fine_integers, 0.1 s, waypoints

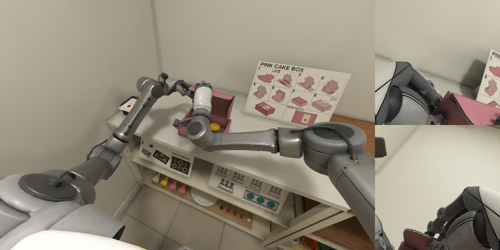R 667 225 1098, 87 34 -36, 38 0 92, 0, tips 17 42 133, 29 55 135, 7 57 135, -11 57 131. L 722 272 1033, 21 -84 -50, -97 -24 -1, 0, tips 18 -46 131, 24 -60 134, 7 -64 135, -11 -66 131. Base. Head 25 43. Camera 128 36 1429, 66 30 -69, 42 -91 0
66742,22494,109827,13639,17278,13026,0,1725,4228,13340,2931,5491,13490,688,5664,13465,-1078,5654,13101,72173,27214,103310,17969,-14194,10475,23,1800,-4565,13120,2435,-5976,13356,702,-6439,13451,-1092,-6566,13137,0,0,0,4282,7543

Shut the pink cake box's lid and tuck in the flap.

66871,22504,107631,11863,15885,13892,0,1407,7088,12021,2292,4549,13114,564,5057,13225,-1114,5055,12912,72327,27266,102824,18114,-14025,10397,0,1888,-7019,11921,2238,-4837,12830,654,-5698,13129,-1092,-6358,13136,-1,-78,2,4260,7545
